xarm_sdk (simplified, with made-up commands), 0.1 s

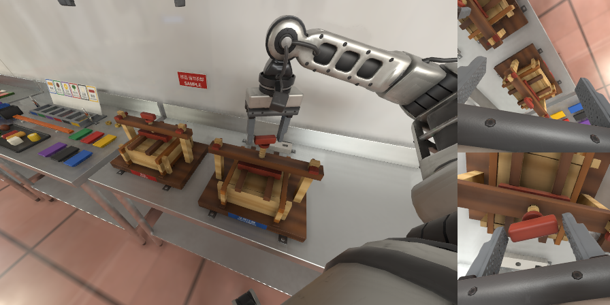R 376 -262 244, 0 0 -100, 35 94 0, 68. L 402 -38 504, 0 0 -100, 0 100 0, 110. Base. Head -25 42. Camera 116 -36 488, 67 -32 -67, -42 -91 0
right.set_servo_cartesian([376.4, -261.8, 243.8, 179.9, 0.0, 159.6])
right.set_gripper_position(524)
left.set_servo_cartesian([402.3, -37.9, 503.9, -180.0, 0.0, -179.9])
left.set_gripper_position(850)
base.move(0.0, 0.0, 0.0)
head.move(-25.1, 41.9)

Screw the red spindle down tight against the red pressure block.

right.set_servo_cartesian([376.4, -262.0, 243.6, 179.9, 0.0, 160.6])
right.set_gripper_position(215)
left.set_servo_cartesian([402.2, -37.9, 503.7, -180.0, 0.0, -179.9])
